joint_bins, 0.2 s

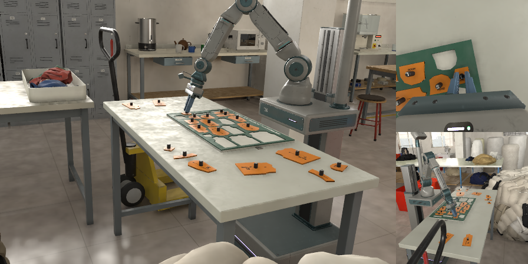R joints 48 38 13 118 13 9 -44, 489 -274 858, 33 -4 -94, -12 -99 0, 13. Torso joints 536. Base. Camera 1275 1430 1329, -43 -85 -30, -90 44 4

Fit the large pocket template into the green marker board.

128 130 128 127 128 126 128 0 128 128 128 128
